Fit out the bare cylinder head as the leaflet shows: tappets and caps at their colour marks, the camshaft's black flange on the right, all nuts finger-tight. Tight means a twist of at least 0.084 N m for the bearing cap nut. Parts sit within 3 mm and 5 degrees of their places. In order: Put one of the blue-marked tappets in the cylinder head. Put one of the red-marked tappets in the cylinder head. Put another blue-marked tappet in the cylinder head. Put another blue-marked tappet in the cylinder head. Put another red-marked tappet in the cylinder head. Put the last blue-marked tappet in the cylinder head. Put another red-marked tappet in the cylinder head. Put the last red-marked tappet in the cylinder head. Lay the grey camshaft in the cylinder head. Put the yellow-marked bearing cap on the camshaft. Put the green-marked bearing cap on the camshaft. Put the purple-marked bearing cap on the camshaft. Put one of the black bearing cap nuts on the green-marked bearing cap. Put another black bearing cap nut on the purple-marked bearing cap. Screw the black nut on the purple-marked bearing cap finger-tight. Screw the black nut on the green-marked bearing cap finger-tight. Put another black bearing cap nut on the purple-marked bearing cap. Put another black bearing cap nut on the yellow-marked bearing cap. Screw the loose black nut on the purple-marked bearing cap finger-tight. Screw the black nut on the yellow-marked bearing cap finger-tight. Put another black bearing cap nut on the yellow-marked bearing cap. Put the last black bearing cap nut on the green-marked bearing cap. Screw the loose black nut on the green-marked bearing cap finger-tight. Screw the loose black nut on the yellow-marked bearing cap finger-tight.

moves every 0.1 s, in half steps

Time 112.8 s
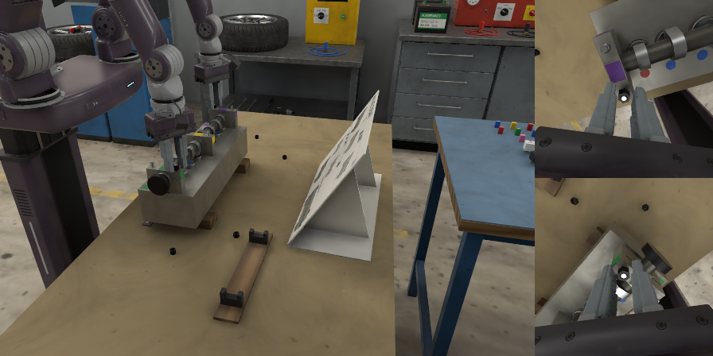C530 R450611456501600500422501437022e412496467 L459611557500600500430500428022e428492564

hold
L497500500
hold
R499498502
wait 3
R497498500498498499478 L497498500501500498478
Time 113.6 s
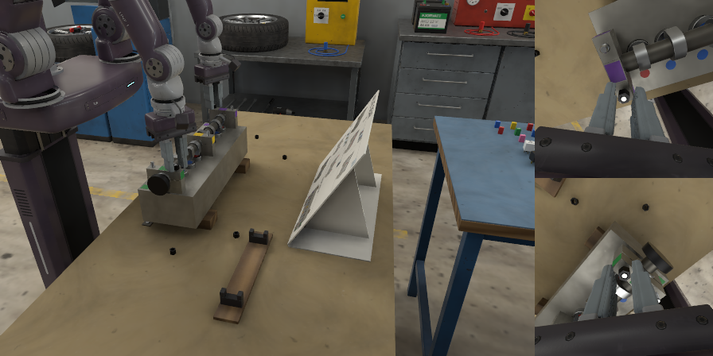C530 R450611456501600500422501438022e412496468 L459611557500600500430500429022e428492564

hold
R497498500500500500500 L497498500500500500500
hold
hold
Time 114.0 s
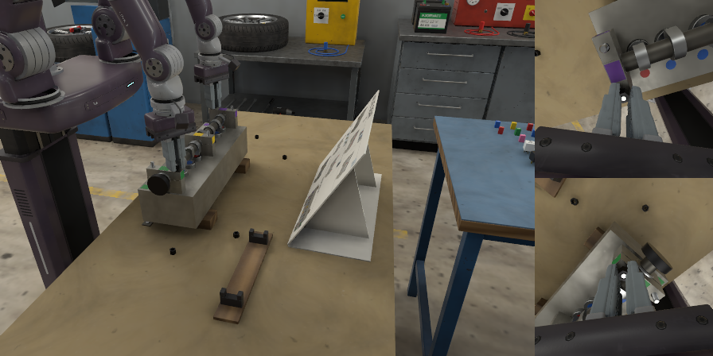C530 R450611456501600500422501437012e412495468 L459611557500600500430500429012e428492564

hold
R499498502500526500500 L498498499500526500500
R499500502500572500500 L498498499500572500500
R499500502500606500500 L498498499500606500500
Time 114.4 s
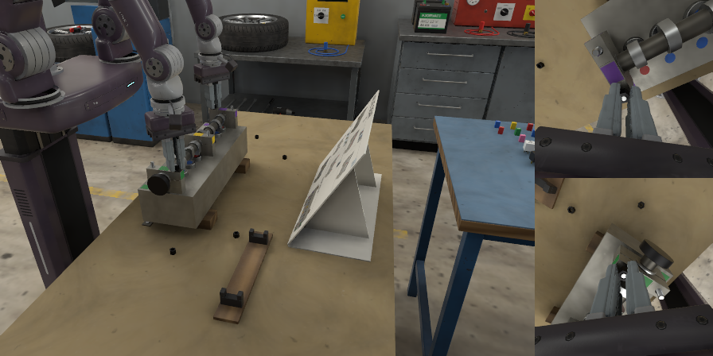C530 R450611456501600500410501457012e412495468 L459611557500600500415500447012e428492564

R499500502500616500500 L498498499500616500500
R499500502500618500500 L498498499500618500500
R499500502500620500500 L498498499500620500500
R499500502500620500500 L498498499500620500500
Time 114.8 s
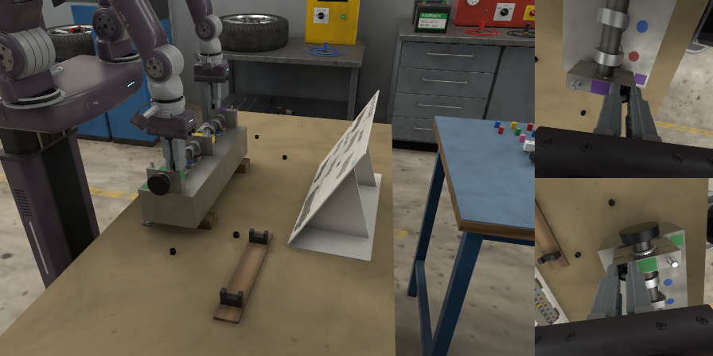C530 R450611456501600499405501531012e412496468 L459611557500600500402500520012e428492564

R499500502500618500500 L498498499500618500500
R499500502500618500500 L498500499500618500500
R499500502501618498500 L497500500500620500500
R499500502501618498500 L497500500500620500500
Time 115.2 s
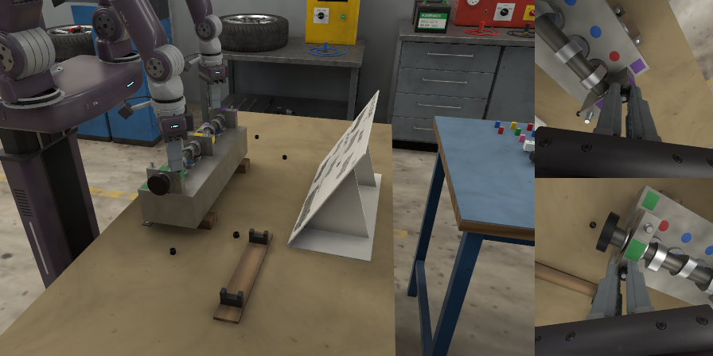C530 R450611456501600500473501596012e412496468 L459611557501600500462500593012e428492564

R499500502500618500500 L497500500500618500500
R498500503500618500500 L497500500500616500500
R498500503501618498500 L497500500500616500500
R498500503501618498500 L497500500500618500500
